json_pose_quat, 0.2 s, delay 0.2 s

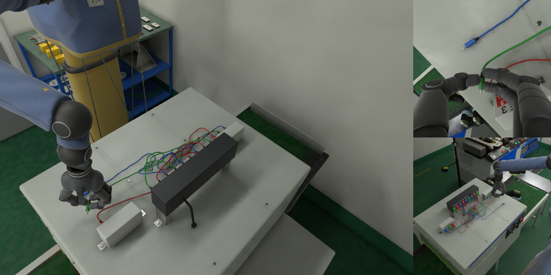R 788 -548 59, -5 -7 -100, 64 77 -8, 3, tips 0 -14 159, 15 10 160, -15 13 161. Base. Camera 1302 -660 887, -41 54 -74, 73 68 9
{"arm": {"position": [0.788, -0.548, 0.059], "rotation": [0.012, -0.339, -0.940, 0.039], "gripper": 0.003, "thumb": [0.000, -0.014, 0.159], "index": [0.015, 0.010, 0.160], "middle": [-0.015, 0.013, 0.161]}, "base": [0.000, 0.000, 0.000]}

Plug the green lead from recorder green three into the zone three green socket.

{"arm": {"position": [0.787, -0.542, 0.056], "rotation": [0.014, -0.310, -0.949, 0.050], "gripper": 0.000, "thumb": [0.000, 0.005, 0.145], "index": [0.015, -0.005, 0.150], "middle": [-0.015, -0.005, 0.150]}}
